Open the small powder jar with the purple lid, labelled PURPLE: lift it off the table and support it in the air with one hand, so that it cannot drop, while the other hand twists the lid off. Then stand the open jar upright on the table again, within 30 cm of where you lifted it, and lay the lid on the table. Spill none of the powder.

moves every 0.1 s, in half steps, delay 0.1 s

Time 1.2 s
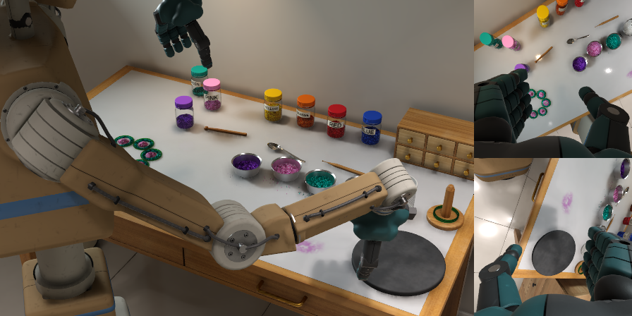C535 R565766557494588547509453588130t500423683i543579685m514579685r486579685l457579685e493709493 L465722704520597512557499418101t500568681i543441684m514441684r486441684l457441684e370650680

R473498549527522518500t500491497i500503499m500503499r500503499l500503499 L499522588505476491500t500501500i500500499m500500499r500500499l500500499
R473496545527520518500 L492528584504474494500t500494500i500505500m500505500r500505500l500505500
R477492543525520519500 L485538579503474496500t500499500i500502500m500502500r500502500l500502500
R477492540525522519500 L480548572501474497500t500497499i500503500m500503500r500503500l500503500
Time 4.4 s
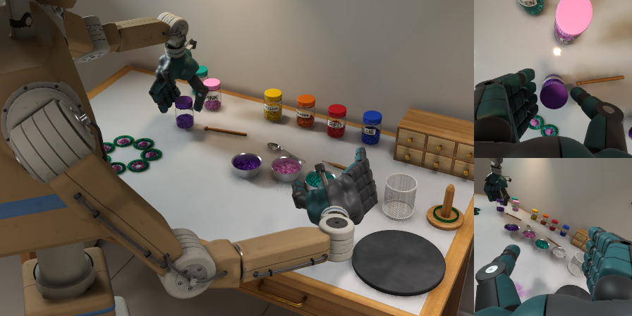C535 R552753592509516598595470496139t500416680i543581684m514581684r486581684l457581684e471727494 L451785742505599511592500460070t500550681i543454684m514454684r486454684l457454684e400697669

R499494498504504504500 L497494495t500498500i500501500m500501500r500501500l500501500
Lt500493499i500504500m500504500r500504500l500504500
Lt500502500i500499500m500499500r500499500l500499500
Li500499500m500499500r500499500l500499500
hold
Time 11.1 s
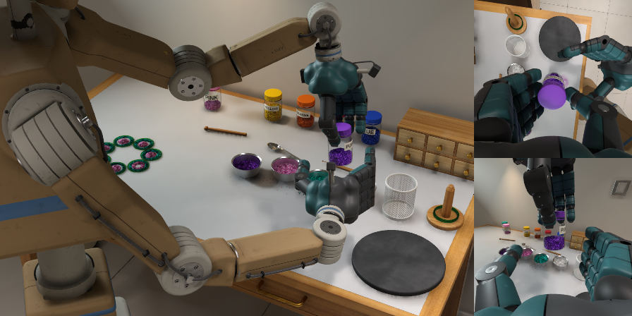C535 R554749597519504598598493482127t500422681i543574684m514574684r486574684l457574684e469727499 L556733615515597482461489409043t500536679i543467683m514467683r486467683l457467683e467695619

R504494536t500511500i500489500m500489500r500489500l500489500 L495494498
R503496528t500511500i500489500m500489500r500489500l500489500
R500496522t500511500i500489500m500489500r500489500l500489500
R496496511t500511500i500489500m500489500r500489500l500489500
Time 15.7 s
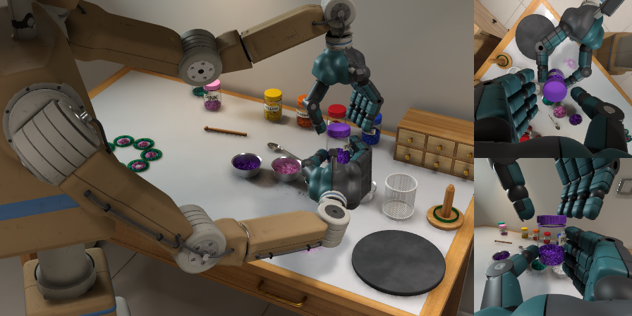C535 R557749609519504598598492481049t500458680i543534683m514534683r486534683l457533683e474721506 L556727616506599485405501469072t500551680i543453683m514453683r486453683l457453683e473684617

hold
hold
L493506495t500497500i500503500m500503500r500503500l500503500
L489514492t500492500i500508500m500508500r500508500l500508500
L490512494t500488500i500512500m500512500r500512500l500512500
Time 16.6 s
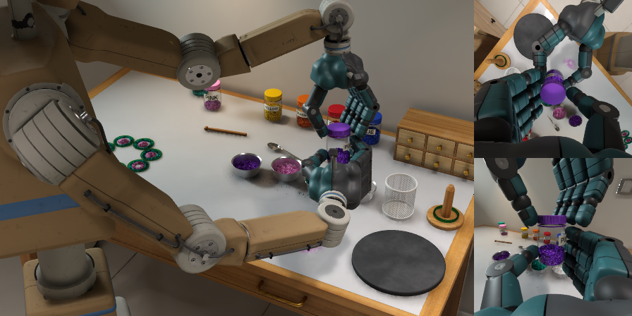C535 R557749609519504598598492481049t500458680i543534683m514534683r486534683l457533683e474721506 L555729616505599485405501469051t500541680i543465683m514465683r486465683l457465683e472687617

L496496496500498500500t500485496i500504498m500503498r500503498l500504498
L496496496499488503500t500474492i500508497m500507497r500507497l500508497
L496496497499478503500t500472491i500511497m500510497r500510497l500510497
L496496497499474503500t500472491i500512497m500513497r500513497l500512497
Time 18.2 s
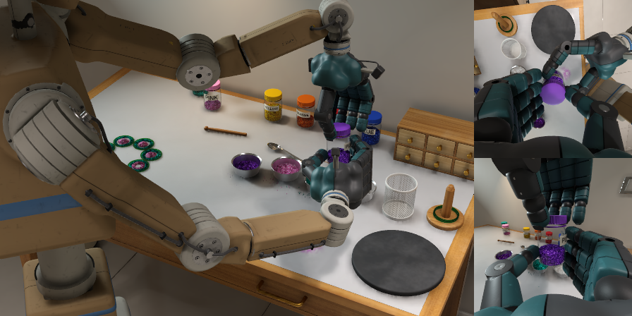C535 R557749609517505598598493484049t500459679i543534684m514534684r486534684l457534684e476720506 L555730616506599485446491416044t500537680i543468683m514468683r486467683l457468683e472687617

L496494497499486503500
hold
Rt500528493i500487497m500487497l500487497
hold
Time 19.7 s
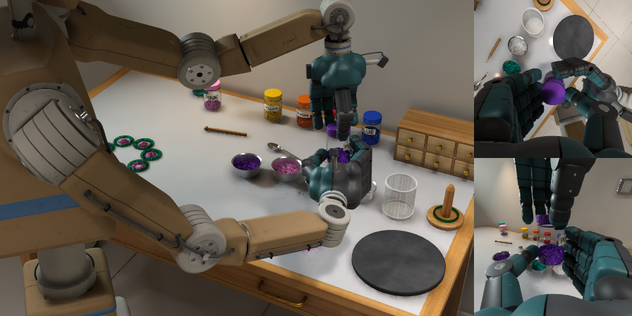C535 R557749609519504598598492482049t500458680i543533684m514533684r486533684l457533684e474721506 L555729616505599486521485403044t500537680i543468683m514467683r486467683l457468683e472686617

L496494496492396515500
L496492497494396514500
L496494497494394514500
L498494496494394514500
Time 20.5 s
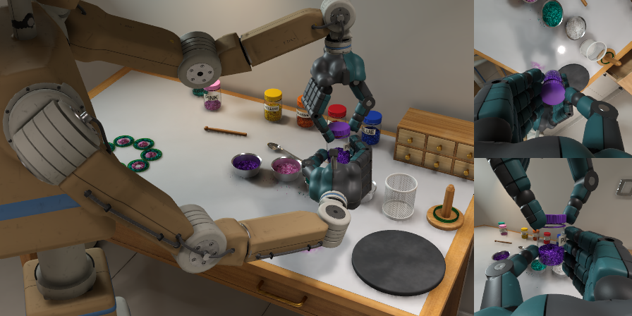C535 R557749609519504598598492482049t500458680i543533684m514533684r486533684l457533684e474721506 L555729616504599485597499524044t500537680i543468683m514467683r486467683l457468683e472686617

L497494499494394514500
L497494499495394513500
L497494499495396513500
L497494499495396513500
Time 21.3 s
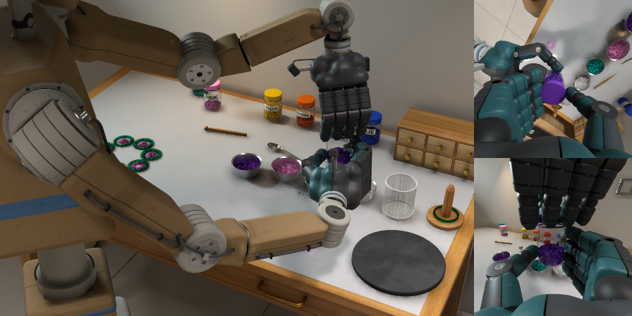C535 R557749609519503598598493481049t500458680i543533684m514533684r486533684l457533684e474721506 L555729616505599485473516595044t500537680i543468683m514468683r486467683l457468683e472686617

L495494498496396515500
Rt500528492r500487497 L495494498495394516500
L496494496494402514500
L495488498495440509500
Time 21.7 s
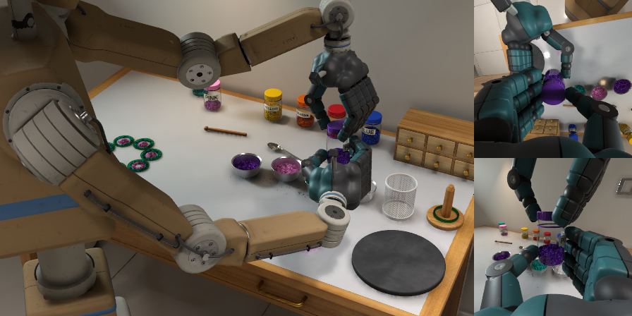C535 R557749609519504598598493481049t500458680i543533684m514533684r486533684l457533684e474721506 L555728616506599485412512547044t500537679i543468683m514468683r486467683l457468683e472686617

L495482498499478503500
L496484500
hold
hold
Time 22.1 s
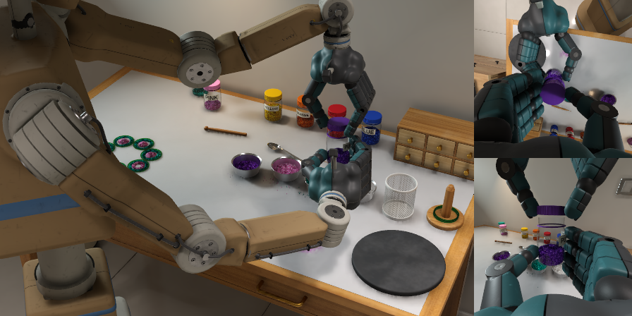C535 R557749609519504598598492481049t500458680i543533684m514533684r486533684l457533684e474721506 L555726616506599485405510530044t500537679i543468683m514467683r486467683l457468683e472686617

Lt500474492m500513496r500513496
hold
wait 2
L496498497
hold
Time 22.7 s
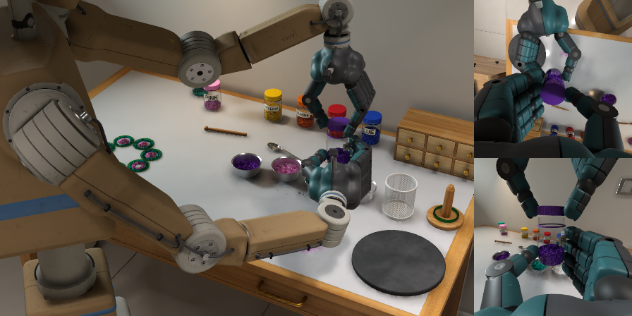C535 R557749609519504598598492481049t500458680i543533684m514533684r486533684l457533684e474721506 L555726616506599485405510530044t500537679i543468683m514468683r486468683l457468683e472685617

hold
hold
L489470510497502495500
L480448528495504489500
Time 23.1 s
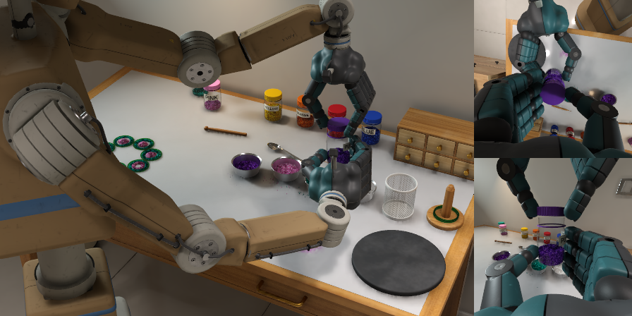C535 R557749609519504598598492481049t500458680i543533684m514533684r486533684l457533684e474721506 L555726616506599485405510530044t500537679i543468683m514468683r486468683l457468683e472685617

L458454545490506480500
L436474552488512472500
L412490548489518470500
L400498532494522474500
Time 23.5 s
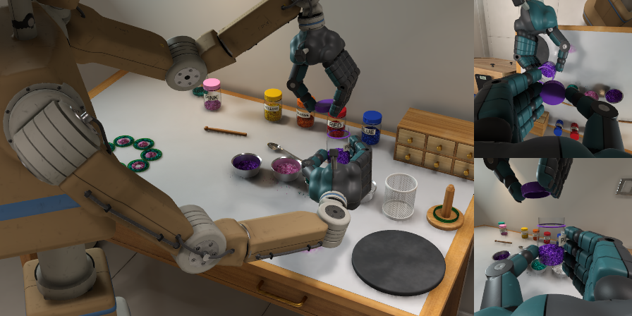C535 R557749609519504598598492482049t500458680i543533684m514533684r486533684l457533684e474721506 L548718624519596479409525534044t500537679i543468683m514468683r486468683l457468683e463694629

L392514516499526480500
L395530505505528487500
L404548505507526492500
L414564511510526497500
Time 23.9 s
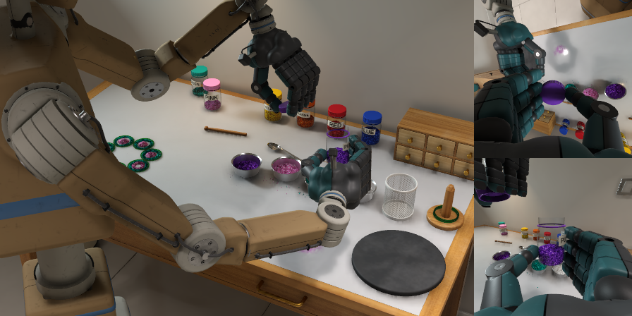C535 R557749609519504598598492482049t500458680i543533684m514533684r486533684l457533684e474721506 L526721630531592474423540549044t500537679i543468683m514468683r486468683l457468683e439709643

L430578521511522504500
R496494497 L447588528512518505500
L455592531512516507500
L456590533515514508500
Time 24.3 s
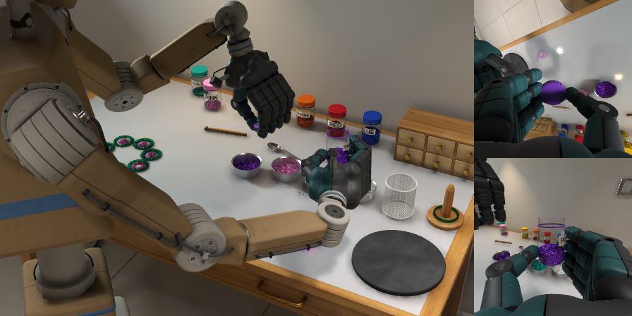C535 R557749609519504598598492482049t500458680i543533684m514533684r486533684l457533684e475721506 L510741635527594477433535566044t500537679i543468683m514468683r486468683l457468683e422718645

L452586533516514510500
L447586533514516511500
L444584530513516509500
L440582527513516509500
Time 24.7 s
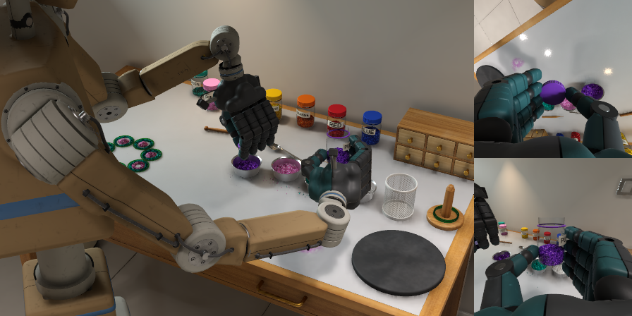C535 R557749609519504598598492481049t500458680i543533684m514533684r486533684l457533684e475721506 L500760643518597484440523576044t500537679i543468683m514468683r486468683l457468683e412723641

L437580527514516511500
L436580525512516512500
L439582521511516513500
L443584519510516511500
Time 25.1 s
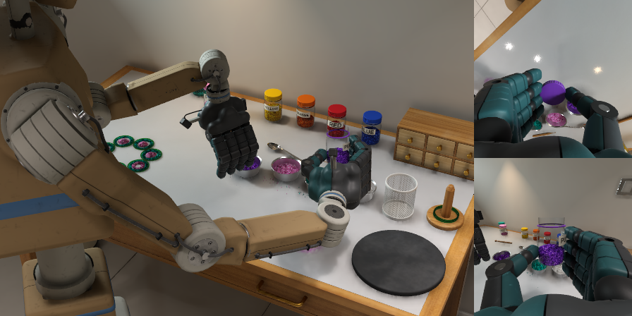C535 R557749609519504598598492481049t500458680i543533684m514533684r486533684l457533684e475721506 L487779649508599491448512585044t500537679i543468683m514468683r486468683l457468683e403728637

L455586513508512507500
L466582508505508506500
L480562501
L494540496
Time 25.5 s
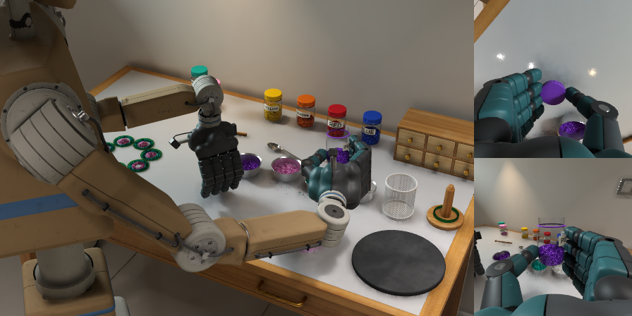C535 R557749609519504598598492481049t500458680i543533684m514533684r486533684l457533684e475721506 L478796652502600495455506589044t500537679i543468683m514468683r486468683l457468683e397731632

L498518496
L498504496m500512497r500512497
hold
hold
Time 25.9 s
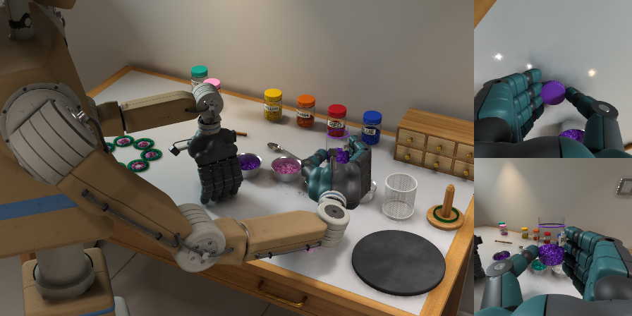C535 R557749609519504598598492481049t500458680i543533684m514533684r486533684l457533684e475721506 L478801652502600496455504589044t500537679i543467683m514467683r486467683l457467683e397732630

L496500497500500500500t500486497i500506499m500506499r500506499l500506499
L496496497t500501500i500501500m500501500r500501500l500501500
Li500499500m500499500r500499500l500499500
Lt500502500i500499500m500499500r500499500l500499500
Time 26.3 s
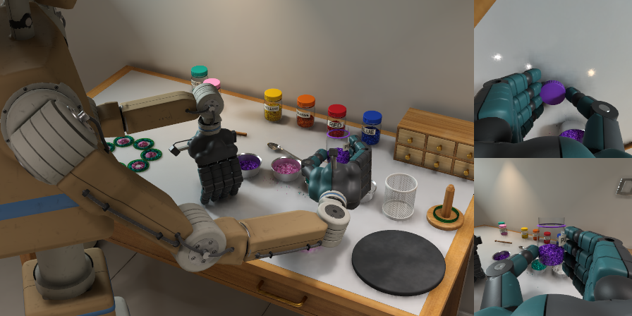C535 R557749609519504598598492481049t500458680i543533684m514533684r486533684l457533684e475721506 L477801652501600497455503589046t500538679i543466684m514466684r486466684l457466684e398732629

L496496497t500501500i500498500m500498500r500498500l500498500
L496492497t500502500i500497500m500497500r500497500l500498500
L501470497t500509501i500491500m500490500r500490500l500491500
L507442496499502498500t500511501m500489500r500488500
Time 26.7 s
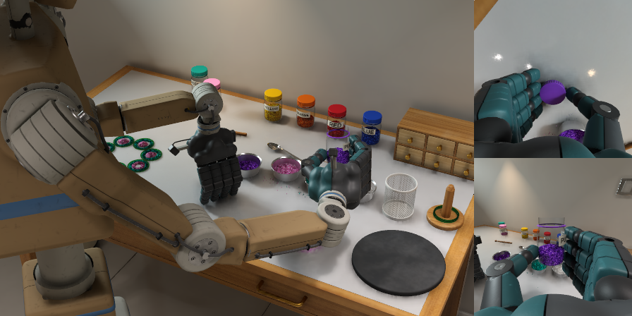C535 R557749609519504598598492481049t500458680i543533684m514533684r486533684l457533684e475721506 L477800652501600496455504589051t500540679i543464684m514464684r486464684l457464684e397732629

L525422488497506495500t500508501m500493500r500492500
L546414480495512494500t500503501r500497500
L564416471494516492500
L573422466494520487500t500499500
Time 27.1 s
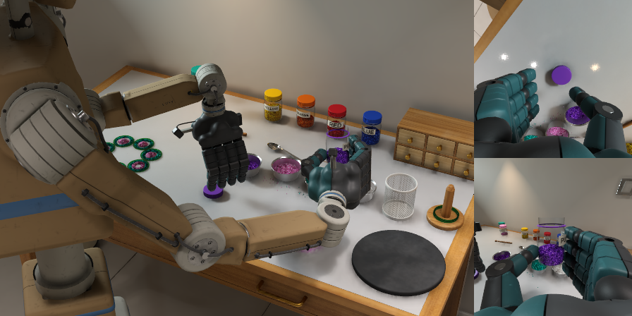C535 R557749609519504598598492481049t500458680i543533684m514533684r486533684l457533684e475721506 L482786650505600494460507591066t500548680i543456684m514456684r486456684l457456684e400730633

L577426462493522486500
L574426461494524487500
L573426457494524487500
L570426456493524486500
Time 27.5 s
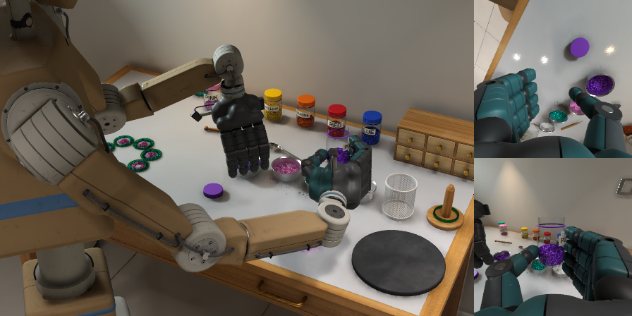C535 R557749609519504598598492481049t500458680i543533684m514533684r486533684l457533684e475721506 L501769642513598488478515596066t500547681i543456684m514456684r486456684l457456684e412727634

L567424456495524485500
L563422456495524485500
L562418454495526485500
L559418453496526484500
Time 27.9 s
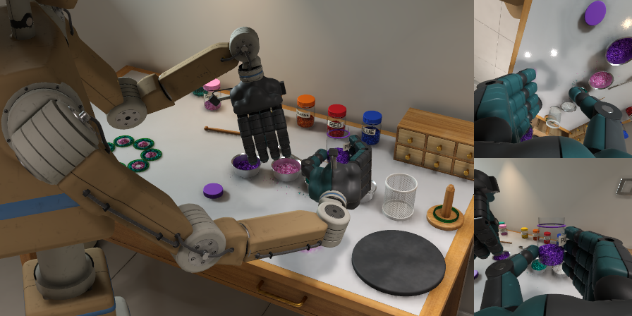C535 R557749609519504598598492481049t500458680i543533684m514533684r486533684l457533684e475721506 L514755634520596481496520598065t500547681i543456684m514456684r486456684l457456684e425723634

L557416454497528486500
L561418456500528487500
L569420464504530489500
L576428469505532493500
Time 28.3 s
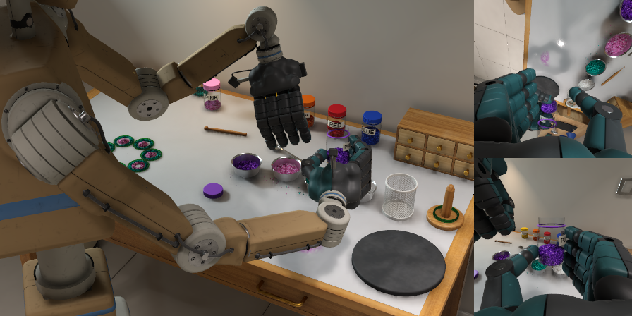C535 R557749609519504598598492481049t500458680i543533684m514533684r486533684l457533684e474721506 L527738624525593475518521596065t500547681i543456684m514456684r486456684l457456684e439716632

L580438476511532499500
L579450483513532505500
L569462486515532508500
L554474487518530509500
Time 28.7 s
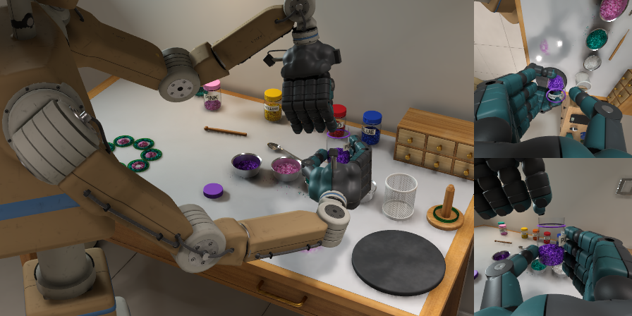C535 R557749609519504598598492481049t500458680i543533684m514533684r486533684l457533684e474721506 L547725619517595475544515588065t500547681i543456684m514456684r486456684l457456684e459700627

L535494485518528509500
L522514482516524510500
L507532483512514505500
L498538487
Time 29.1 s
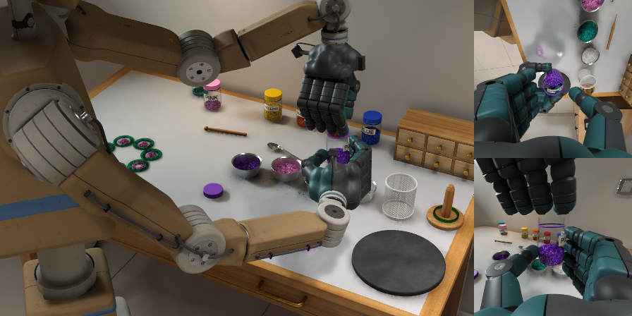C535 R557749609519504598598492481049t500458680i543533684m514533684r486533684l457533684e474721506 L555725616505599484560510579065t500547681i543456684m514456684r486456684l457456684e471686619

L493530495502500499500
hold
hold
hold
L498500496t500497500i500503500m500503500r500503500l500503500
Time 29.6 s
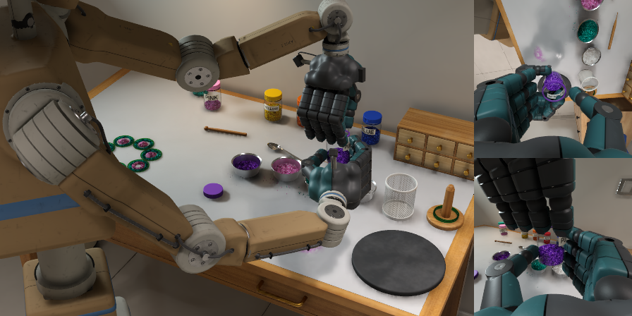C535 R557749609519504598598492481049t500458680i543533684m514533684r486533684l457533684e474721506 L554730616505599485561509579065t500547681i543456684m514456684r486456684l457456684e471688617

L503502496t500492500i500509500m500509500r500509500l500509500
Lt500488500i500512500m500512500r500512500l500512500
Lt500488500i500513500m500513500r500513500l500513500
L496496497t500488500i500512500m500512500r500512500l500512500
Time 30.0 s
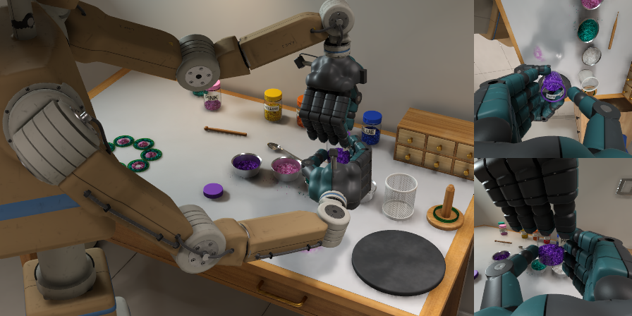C535 R557749609519504598598492481049t500458680i543533684m514533684r486533684l457533684e474721506 L555731615505599485561509579054t500542681i543463684m514463684r486463684l457463684e472687616

Lt500493500i500506500m500506500r500506500l500506500
Lt500498499i500501499m500501499r500501499l500501499
Lt500488496i500504498m500504498r500504498l500504498
Lt500478493i500509497m500509497r500509497l500509497
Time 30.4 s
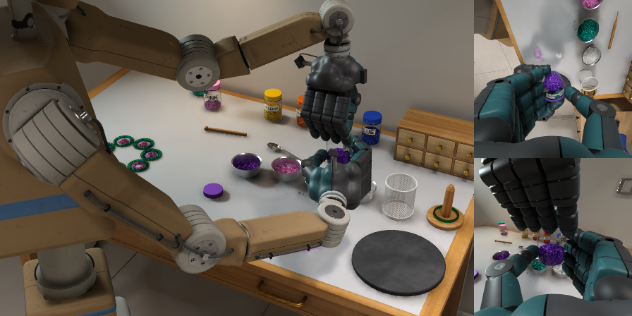C535 R557749609519504598598492481049t500458680i543533684m514533684r486533684l457533684e474721506 L555731615505599485561509579041t500537681i543470684m514470684r486470684l457470684e472687616

Rt500526493i500489497m500489497r500489497l500489497 Lt500471489i500512496m500512496r500512496l500512496
Rt500510499i500503500m500503500r500503500l500503500
Rt500483502i500519502m500519502r500519502l500525501 Lt500473491i500512497m500512497r500512497l500512497
Rt500471500i500529501m500530500r500530500l500536500 Lt500474491
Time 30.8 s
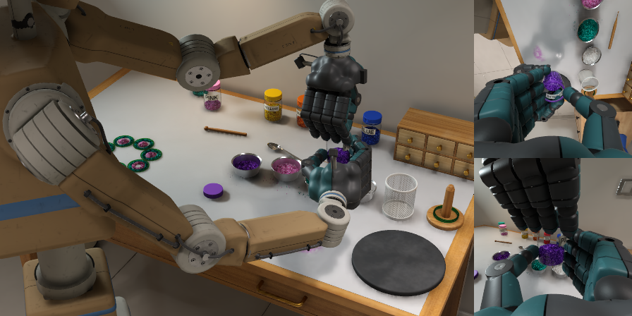C535 R557749609519504598598492481050t500458680i543534684m514534684r486534684l457534684e474721506 L555731615505599485561509579037t500534680i543471683m514471683r486471683l457471683e472687617

Rt500467500i500531500m500532500r500533500l500530500
Ri500522498m500522498r500523498l500522498
Rt500486499r500511498
Rr500505499
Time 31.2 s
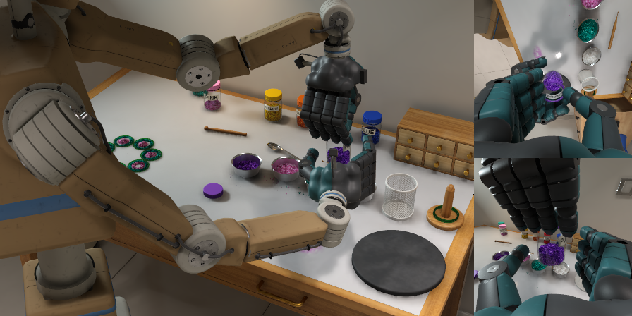C535 R557749609519504598598492481109t500432681i543567684m514567684r486567684l457567684e474721506 L555731615505599485561509579037t500534679i543471684m514470684r486470684l457471684e472687616

hold
hold
hold
hold
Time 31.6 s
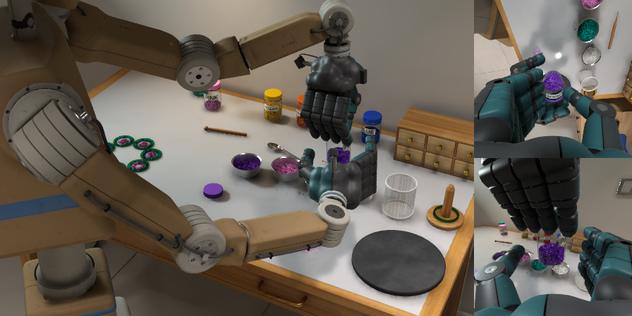C535 R557749609519504598598492481119t500426680i543571683m514571683r486571683l457571683e474721506 L555731615505599485561509579037t500534679i543471684m514470684r486470684l457471684e471687616

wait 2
R496494487
R494492461 Lm500513496r500513496
R490492431503502501500 L492498502499498498500
R485492416 L481506516496494497500
R480492414 L466516535494488496500
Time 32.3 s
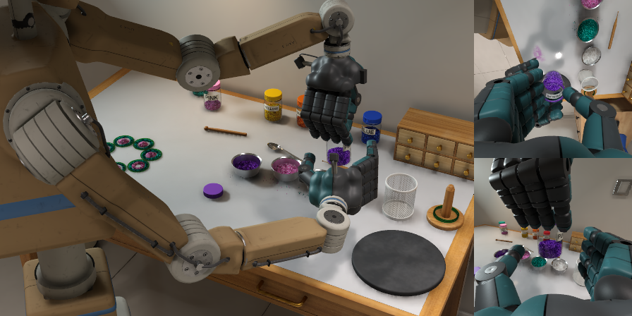C535 R557749602520504598598492481119t500426680i543571683m514571683r486571683l457571683e471725501 L555732616505599485561509579037t500534679i543471684m514470684r486470684l457471684e471688617

R476490429500498500500 L451524553492484493500
R480494450 L438530560490484494500
R487494478 L427532561493486495500
R495496494502498499500 L423530556494488496500
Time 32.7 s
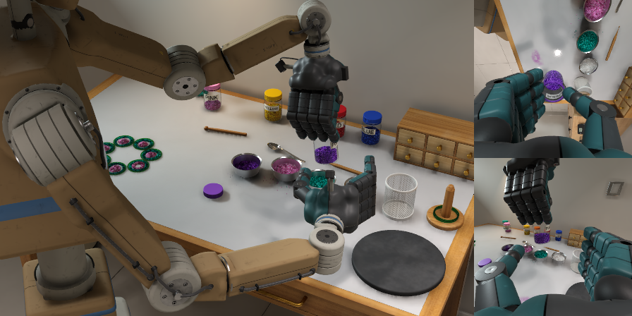C535 R553748586520505598598493481119t500426680i543571683m514571683r486571683l457571683e463731491 L546737626511597480552511584037t500534679i543471684m514470684r486470684l457471684e461699626

L421530552495488498500
L423530552498490501500
L423532552501492502500
L426534552502492504500
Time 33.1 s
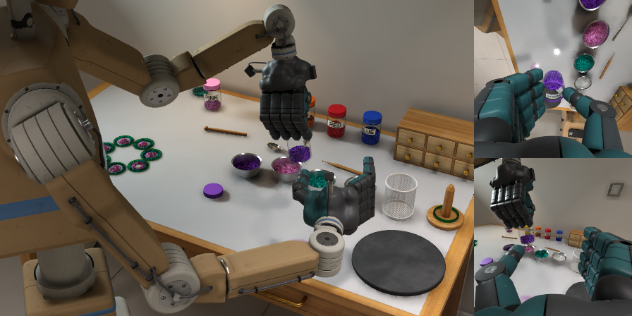C535 R553748586519504598598492481119t500426680i543571683m514571683r486571683l457571683e463731490 L530744638515597479545512588037t500534679i543471684m514470684r486470684l457471684e443710637

R498496496 L429536555500492504500
R498496496 L434536560501494506500
L435536563503494505500
L439534566504494504500
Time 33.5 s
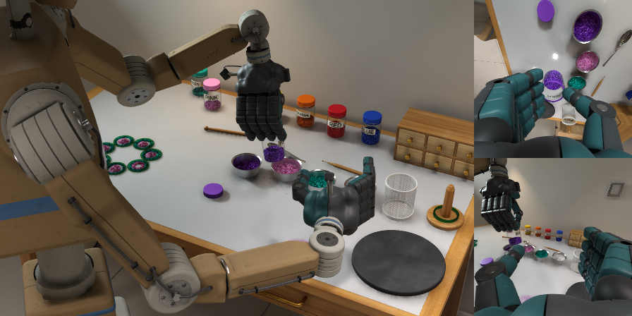C535 R553748586519504598598492481119t500426680i543571683m514571683r486571683l457571683e464731490 L515752650514597480540513591037t500534679i543471684m514470684r486470684l457471684e428714645

L439532566505494506500
L438530564504494507500
L434530564504492507500
L434526564505492506500
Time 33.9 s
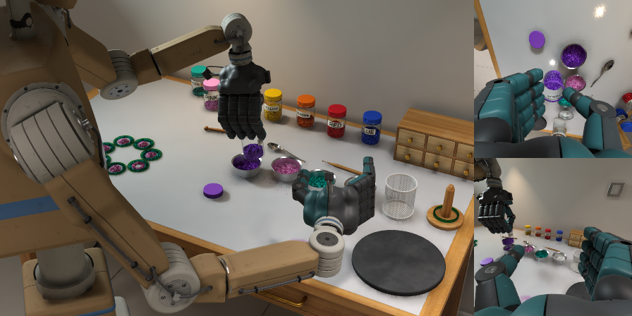C535 R552748586519504598598492481119t500426680i543571683m514571683r486571683l457571683e464731490 L502761665511598483535512593037t500534679i543471684m514470684r486470684l457471684e417713653

L431524563507494505500
L431520563507494505500
L428518562505494506500
L427516561505494506500
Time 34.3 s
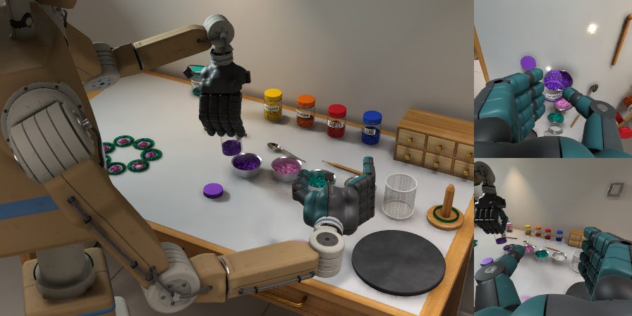C535 R552748586519504598598492481119t500426680i543571683m514571683r486571683l457571683e464731490 L487767680507599488530510595037t500534679i543471684m514470684r486470684l457471684e405710659

L425516560507494505500
L425516560508496507500
L426520559508496507500
L434528552507494505500t500475492m500514495r500514495
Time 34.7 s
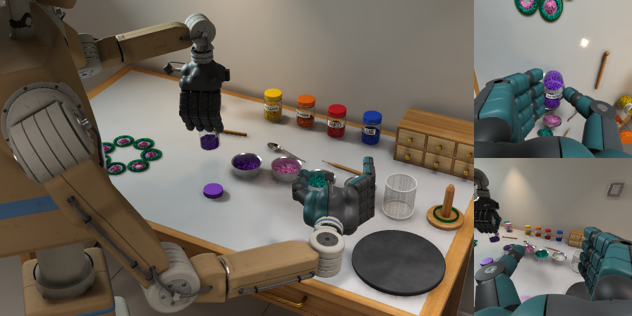C535 R552748586519504598598492481119t500426680i543571683m514571683r486571683l457571683e464731490 L471771694503600492526507596037t500534679i543471684m514470684r486470684l457471684e394706664

L448544539504496504500
L466552521504498503500
L483544506
L496528497
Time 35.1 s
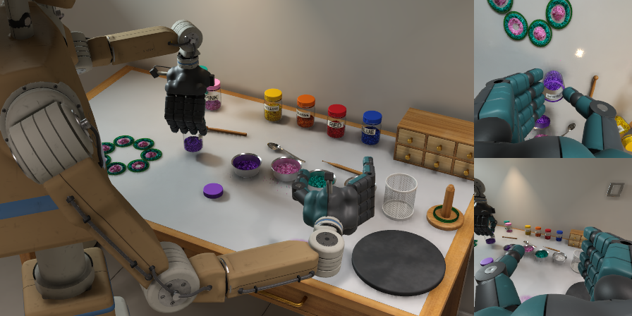C535 R552748586519504598598492481119t500426680i543571683m514571683r486571683l457571683e464731490 L460781703500600495523505597037t500534679i543471683m514471684r486471684l457471683e389706664

L500512496
hold
hold
hold
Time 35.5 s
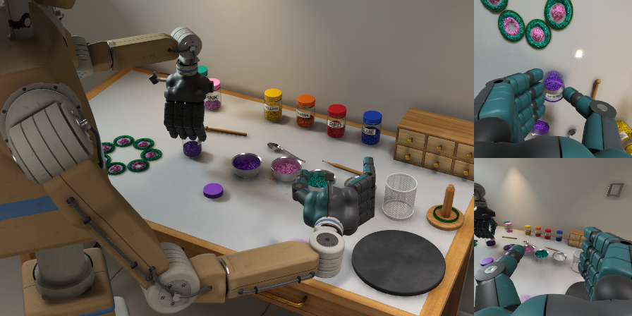C535 R552748585519504598598492481119t500426680i543571683m514571683r486571683l457571683e464731490 L460785703500600496523504597037t500534679i543471683m514471683r486471683l457471683e390707663

hold
L496500497t500478493i500511497m500512496r500513496l500511497
L496498497t500490498i500505499m500506499r500506499l500505499
Lt500501500i500499500m500499500r500499500l500499500
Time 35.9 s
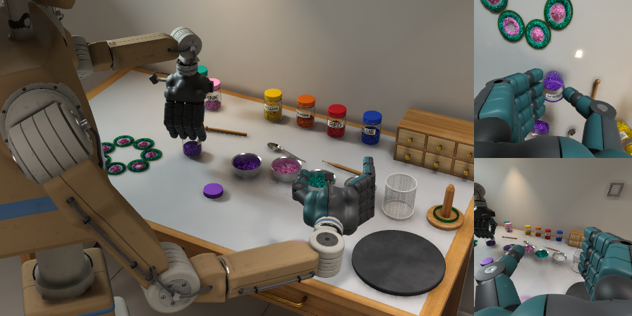C535 R552748586519504598598492481119t500426680i543571683m514571683r486571683l457571683e464731490 L460784703500600496523504597037t500534679i543471683m514471683r486471683l457471683e390707663

hold
Lt500501500i500498500m500498500r500498500l500498500
L498494496t500502500i500498500m500498500r500498500l500498500
L499478498t500504500i500497500m500496500r500496500l500497500
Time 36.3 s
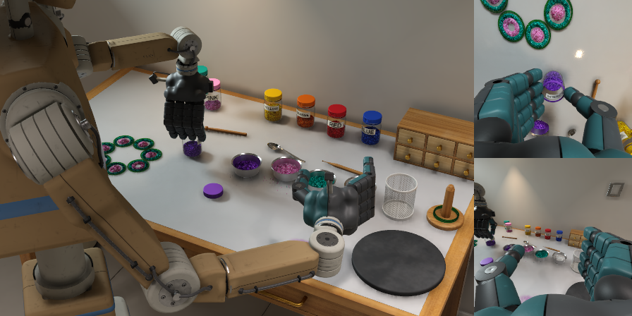C535 R553748586519504598598492481119t500426680i543571683m514571683r486571683l457571683e464731490 L460784703500600496523504597041t500536680i543469684m514469684r486469684l457469684e390707663

L499458498501500497500t500511501i500490500m500488500r500488500l500490500
L496436496t500517501i500485500m500484500r500483500l500485500
L493422490t500519501i500482500m500482500r500481500l500482500
L490414485t500517500i500484500m500484500r500484500l500484500
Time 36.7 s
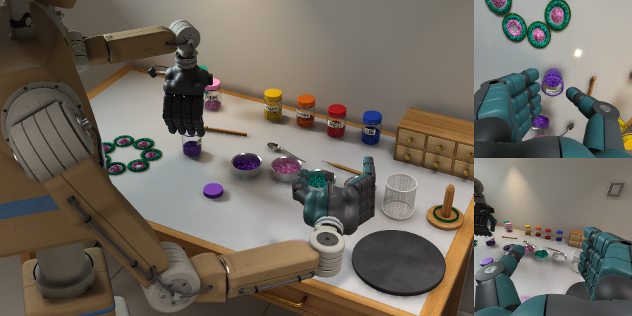C535 R553748586519504598598493481119t500426680i543571683m514571683r486571683l457571683e464731490 L460777703501600496523503597058t500543680i543459684m514459684r486459684l457459684e386704665

L484416477t500511500
L480428470
L480444470498500501500
L487468482
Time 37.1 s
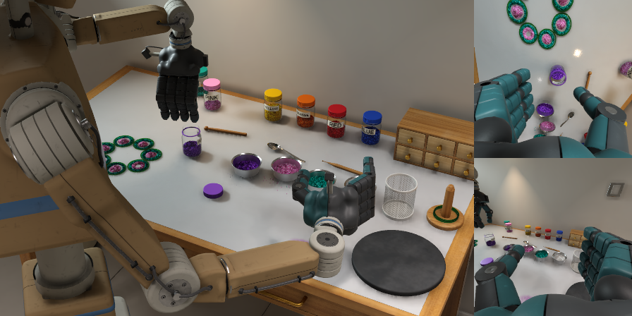C535 R552748586519504598598493481119t500426680i543571683m514571683r486571683l457571683e464731490 L457761699501600497523503597088t500558681i543444684m514444684r486444684l457444684e379694671

L494488492
hold
L499496498
hold
